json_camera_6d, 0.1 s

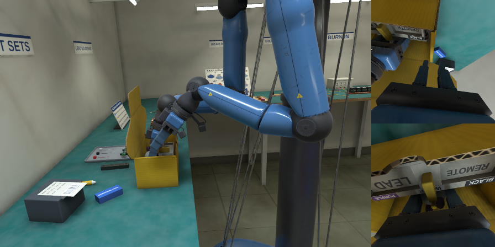R -132 135 983, -29 92 25, 3 27 -96, 55. L -95 65 820, -60 76 26, -5 28 -96, 26. Base. Camera 449, -6 -96 -28
{"right": {"position": [-0.132, 0.135, 0.983], "rotation": [0.956, 0.273, 0.108, 0.031, 0.269, -0.963], "gripper": 0.055}, "left": {"position": [-0.095, 0.065, 0.820], "rotation": [0.799, 0.588, 0.128, -0.053, 0.281, -0.958], "gripper": 0.026}, "base": [0.000, 0.000, 0.000]}

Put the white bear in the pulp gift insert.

{"right": {"position": [-0.132, 0.142, 0.985], "rotation": [0.956, 0.274, 0.108, 0.032, 0.269, -0.963], "gripper": 0.050}, "left": {"position": [-0.095, 0.065, 0.820], "rotation": [0.799, 0.588, 0.128, -0.053, 0.280, -0.958], "gripper": 0.026}, "base": [0.000, 0.000, 0.000]}
